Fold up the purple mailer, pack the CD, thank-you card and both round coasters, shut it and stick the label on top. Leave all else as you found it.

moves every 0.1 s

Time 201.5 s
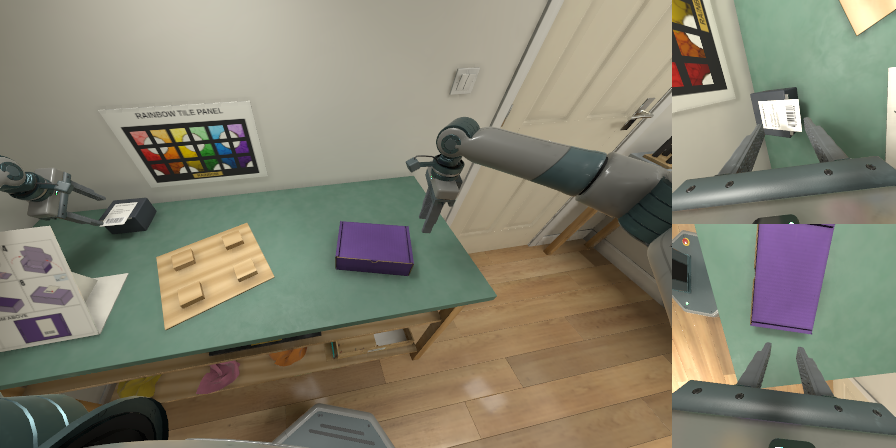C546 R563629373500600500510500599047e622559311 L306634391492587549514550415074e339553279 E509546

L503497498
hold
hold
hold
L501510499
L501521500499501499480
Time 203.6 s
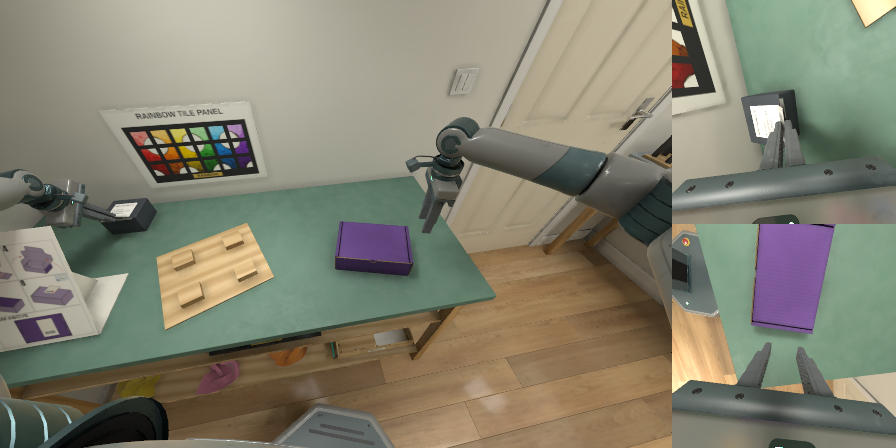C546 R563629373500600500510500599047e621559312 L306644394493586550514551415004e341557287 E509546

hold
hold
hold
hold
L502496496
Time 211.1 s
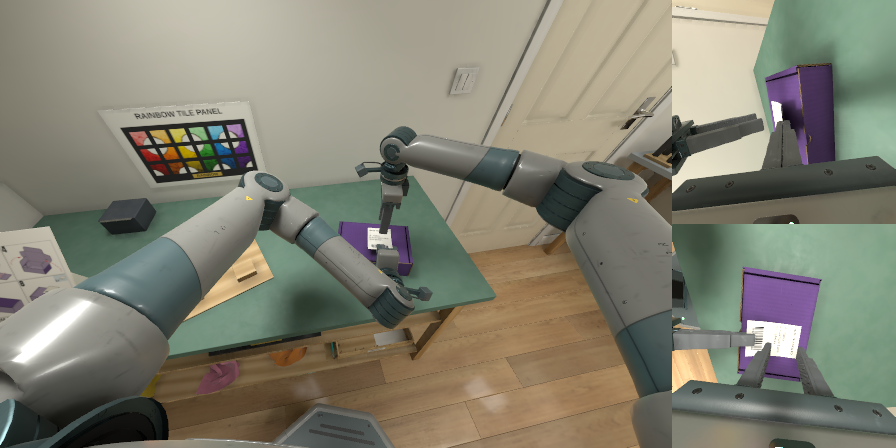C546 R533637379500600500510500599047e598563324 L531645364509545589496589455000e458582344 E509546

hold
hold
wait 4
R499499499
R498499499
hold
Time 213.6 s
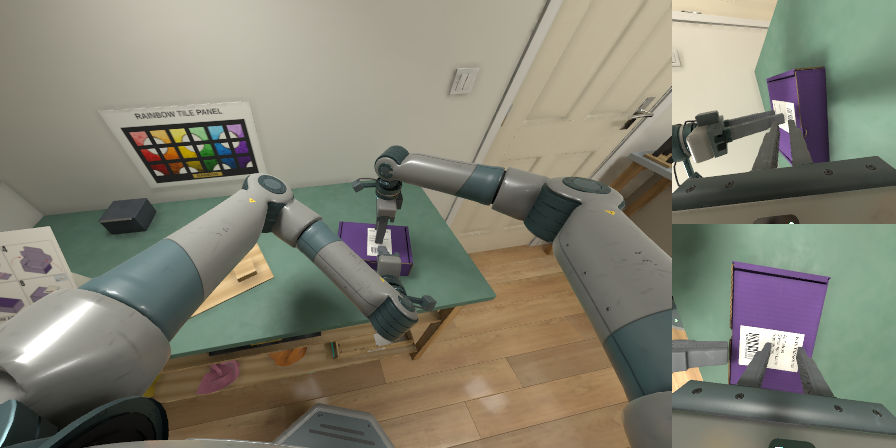C546 R532648379500600500510500599047e596570324 L530641356509545589496589455017e460583343 E509546

R497487480 L495485467490500501513e502494501
R498499480 L496484465486500502500e501491502
R498509487 L496484467484500502514e500487503
R499516495 L497488476488500502500e500488503
R499518498
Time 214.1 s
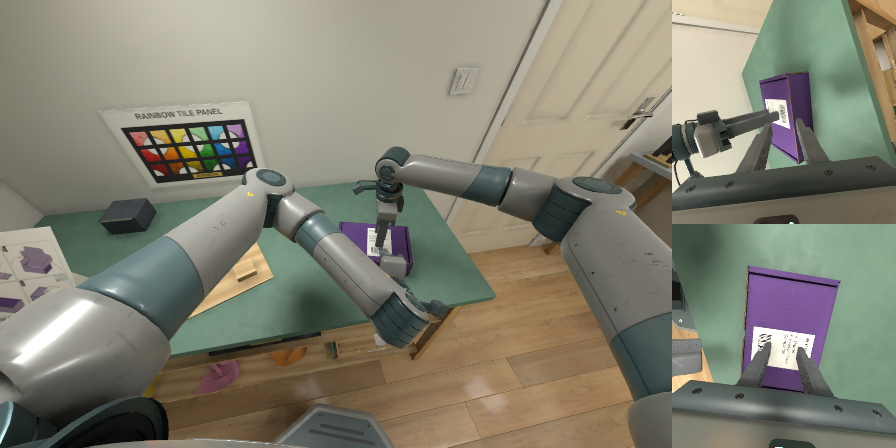C546 R531647374500600500510500599047e598570323 L529636345509558581495581442044e461579344 E509546

R500513499 L498497494
R499505499
R499494498
R499483497
R498481489
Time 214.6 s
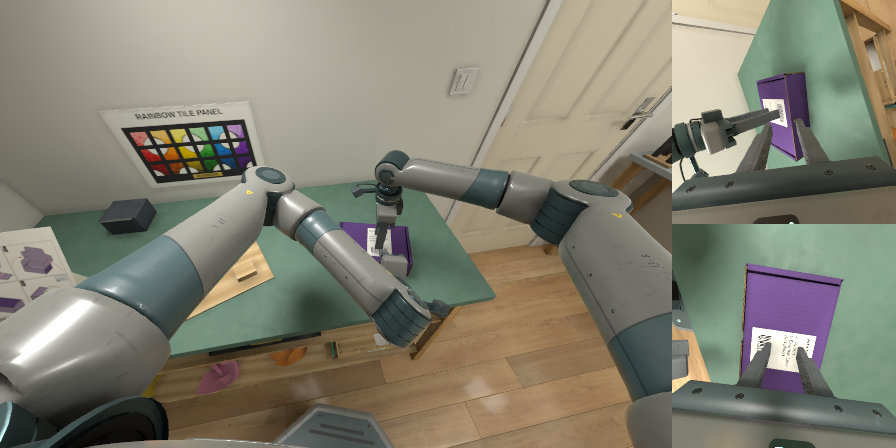C546 R531648374500600500510500599047e598570323 L529635342508561578494579439044e461579344 E509546

R498486482e506491499
R498499482
R499509488
R499515495
R499518498
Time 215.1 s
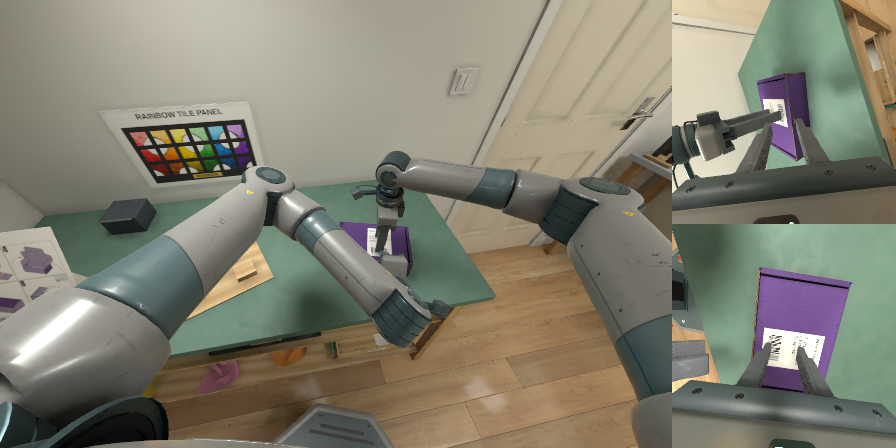C546 R531648369500600500510500599047e601569322 L529635342508561579494579439044e461579344 E509546

R499513499
hold
hold
hold
hold
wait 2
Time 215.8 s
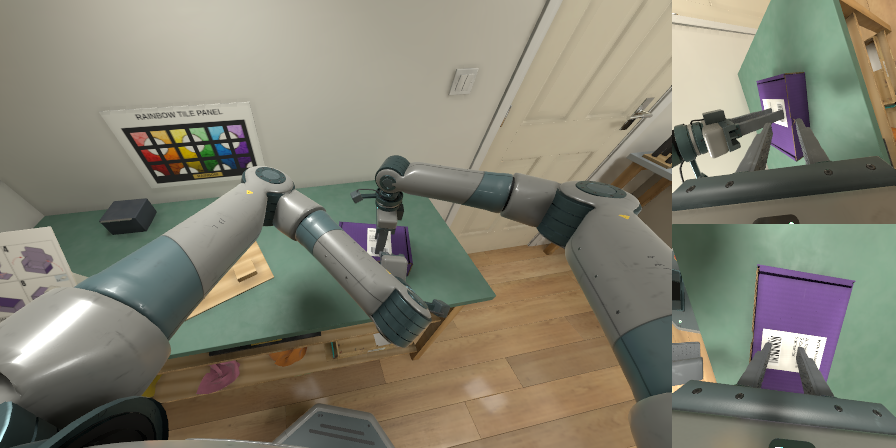C546 R531650370500600501510499599047e601571322 L529635343508561579494579439044e461579345 E509546

hold
L500500501
hold
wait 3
R499490498
R500474498
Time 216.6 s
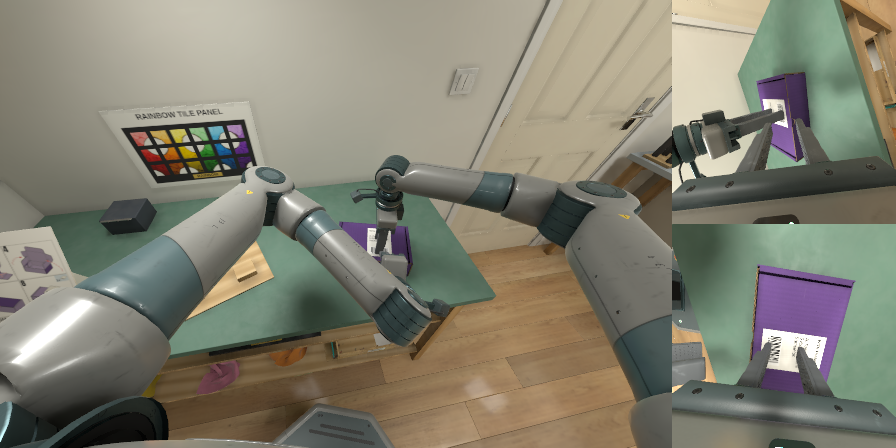C546 R531649369500600501510499599047e601570322 L529635343508561579494579439044e461579344 E509546

R507459498 L499499499
R517451496500500500508
R532454494
R544460493500500499535e534476484
R552464493e538477480
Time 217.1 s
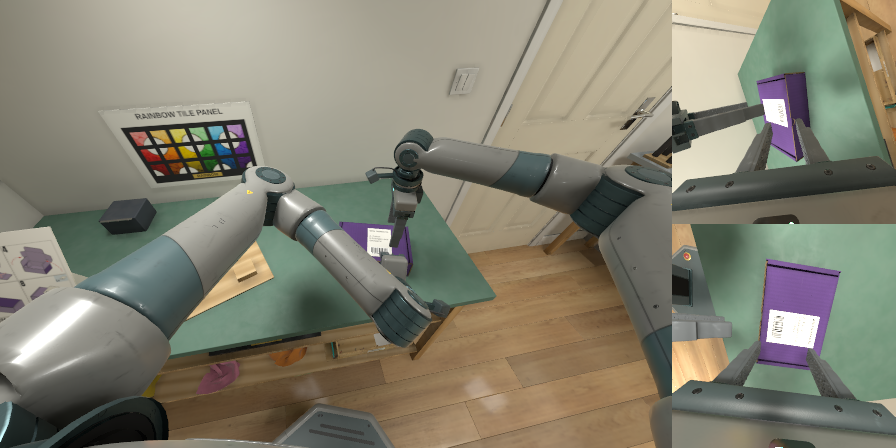C546 R539633368500600501510499599085e609562319 L529635343508561579494579439044e461579344 E509546

R552468493
R538477494
R521486496
hold
hold
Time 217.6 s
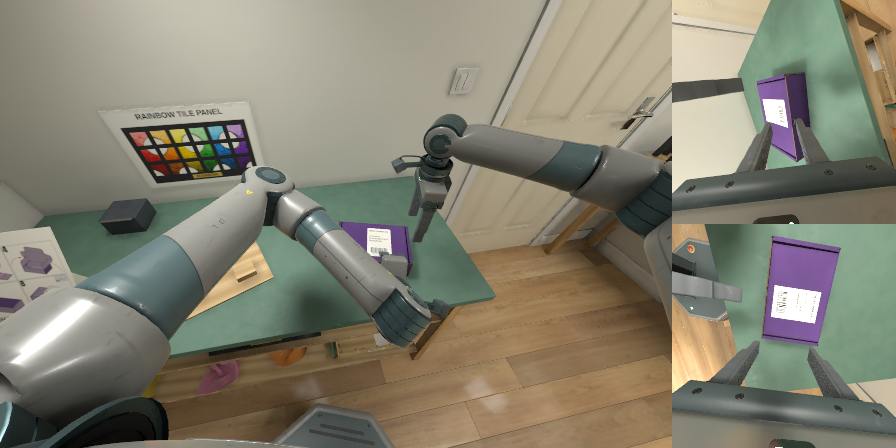C546 R553625367500600500510500599090e618556313 L528635343508561579494579439044e461579344 E509546

hold
hold
hold
hold
hold
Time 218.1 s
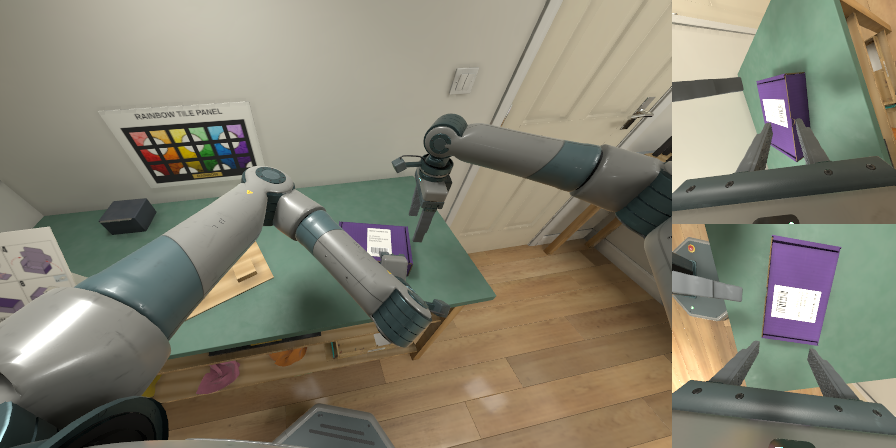C546 R553625367500600500510500599090e618556313 L529635343508561579494579439044e461579344 E509546

hold
hold
hold
hold
hold
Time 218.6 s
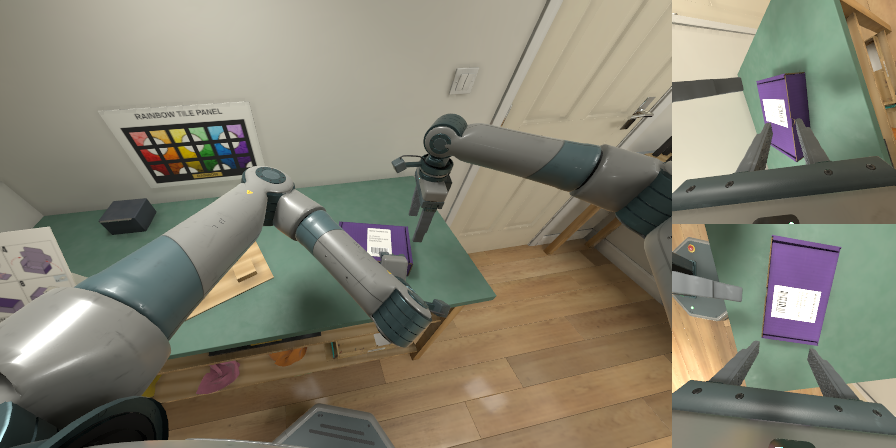C546 R553625367500600500510500599090e619556313 L529635343508561579494579439044e461579344 E509546

done
